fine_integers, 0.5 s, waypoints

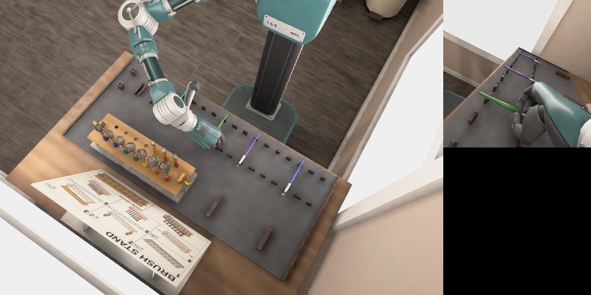R 428 -36 22, -26 7 -96, 6 100 6, 0, tips 17 34 106, 19 54 108, 6 44 71, -10 40 63, -21 39 57. Base. Camera 857 161 1083, -36 -14 -92, -48 88 6
42810,-3624,2198,-811,-28739,-931,5,1745,3379,10642,1875,5414,10814,630,4355,7101,-1022,4045,6303,-2127,3923,5664,0,0,0

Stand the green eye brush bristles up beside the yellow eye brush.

42810,-3624,3598,-812,-28740,-932,0,1741,3504,10555,1884,5159,10602,627,4353,6869,-1014,4059,6191,-2122,4022,5539,-8,-16,-3
